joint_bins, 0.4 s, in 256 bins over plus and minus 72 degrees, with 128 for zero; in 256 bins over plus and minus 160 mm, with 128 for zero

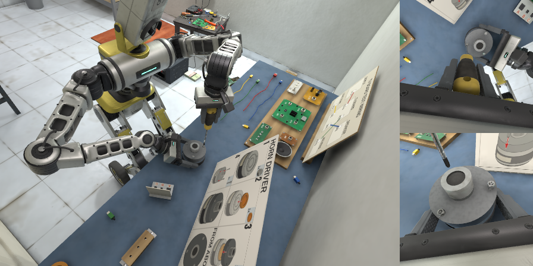R joints 83 56 -101 129 -151 31 56, 439 -52 805, 56 66 -50, 76 -65 -1, 92. L joints 115 5 -86 65 -69 106 -153, 455 -14 997, 0 0 -100, -60 -80 0, 33. Torso joints 239. Base. Camera 749 -440 1538, -39 51 -77, 71 69 10

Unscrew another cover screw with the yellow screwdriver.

127 128 129 129 127 129 129 191 127 128 128 130 128 127 129 41 128 128 128 128
